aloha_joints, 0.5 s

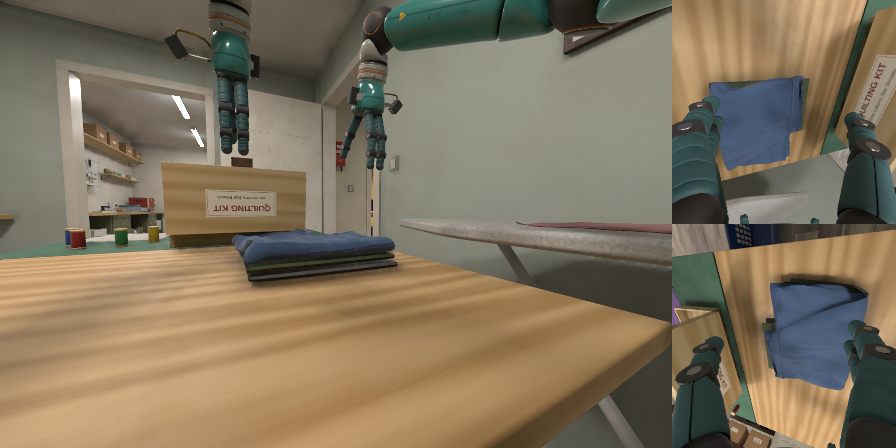R joints 143 68 -88 74 -78 87 29, 659 -234 233, 33 5 -94, -93 -13 -34, 126, tips 0 -75 146, 12 74 147, -12 74 147. L joints 151 43 -90 72 -78 90 69, 615 24 235, 35 4 -94, 93 14 35, 126, tips 0 75 146, 12 -74 147, -12 -74 147. Torso joints 321. Base. Camera 175 -27 110, 95 -30 -6, -30 -95 0
[2.639, 0.746, -1.578, 1.262, -1.360, 1.562, 1.203, 1.00, 0.000, 0.075, 0.146, 0.012, -0.074, 0.147, -0.012, -0.074, 0.147, 2.503, 1.187, -1.530, 1.286, -1.365, 1.526, 0.510, 1.00, 0.000, -0.075, 0.146, 0.012, 0.074, 0.147, -0.012, 0.074, 0.147, 0.321, 0.000, 0.000, 0.000]

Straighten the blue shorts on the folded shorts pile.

done
